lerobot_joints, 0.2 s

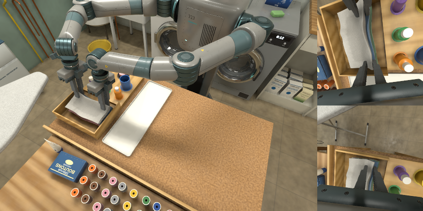R joints 85 59 -83 98 -100 82 -56, 661 -399 872, 21 2 -98, -97 -9 -21, 19. L joints 92 -18 -95 58 83 -84 -9, 646 -235 873, 21 2 -98, -97 -9 -21, 20. Torso joints 621. Base. Camera 920 237 1585, -49 -29 -82, -53 85 2
{"right_j1.pos": 84.7, "right_j2.pos": 58.5, "right_j3.pos": -83.5, "right_j4.pos": 97.9, "right_j5.pos": -99.6, "right_j6.pos": 82.2, "right_j7.pos": -55.7, "right_grip.pos": 15, "left_j1.pos": 92.2, "left_j2.pos": -17.7, "left_j3.pos": -95.3, "left_j4.pos": 57.5, "left_j5.pos": 82.7, "left_j6.pos": -84.0, "left_j7.pos": -9.0, "left_grip.pos": 16, "t1.pos": 621.2, "forward.pos": 0.0, "left.pos": 0.0, "turn_left.pos": 0.0}

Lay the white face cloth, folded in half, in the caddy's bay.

{"right_j1.pos": 84.6, "right_j2.pos": 58.5, "right_j3.pos": -83.4, "right_j4.pos": 97.8, "right_j5.pos": -99.5, "right_j6.pos": 82.2, "right_j7.pos": -55.7, "right_grip.pos": 16, "left_j1.pos": 92.2, "left_j2.pos": -17.8, "left_j3.pos": -95.3, "left_j4.pos": 57.3, "left_j5.pos": 82.7, "left_j6.pos": -84.0, "left_j7.pos": -9.1, "left_grip.pos": 15, "t1.pos": 621.2, "forward.pos": 0.0, "left.pos": 0.1, "turn_left.pos": 0.0}
